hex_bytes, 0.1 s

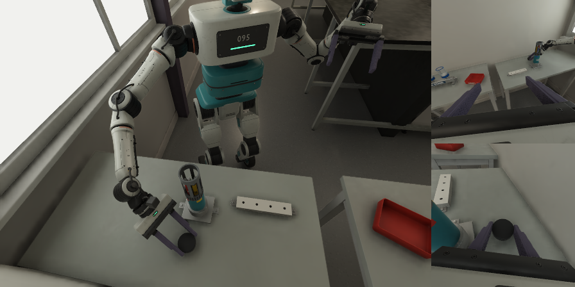R -121 692 146, 62 67 -41, -56 0 -83, 57. L 467 374 650, -35 42 -84, -93 -2 37, 128. Base. Camera 1487, -3 78 63, 100 4 0

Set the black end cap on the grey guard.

8BC7FE75C7F380180BA10800800800800800800000800800800
